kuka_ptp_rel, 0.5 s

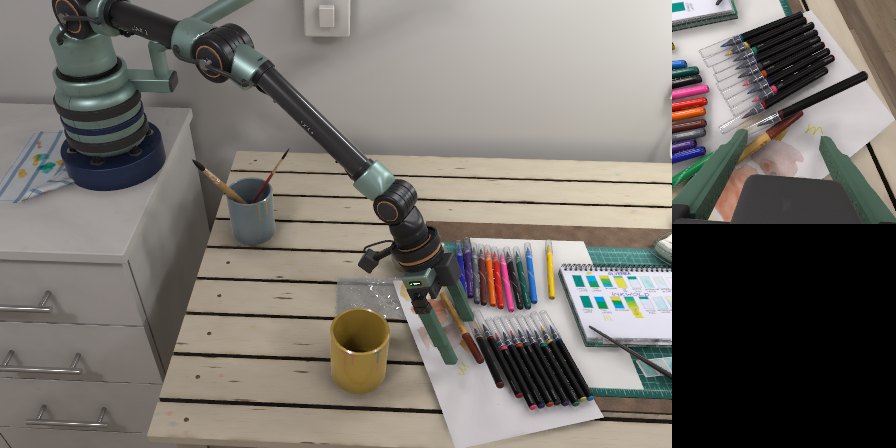R joints -62 87 36 27 -6, 324 602 781, 24 45 -86, 92 -39 5, 80. Camera 868 447 1462, -75 -3 -66, -5 100 0

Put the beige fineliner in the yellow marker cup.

PTP_REL {A1 -0.04, A2 0.35, A3 -3.26, A4 10.93, A5 0.15}
GRIP(80.0)
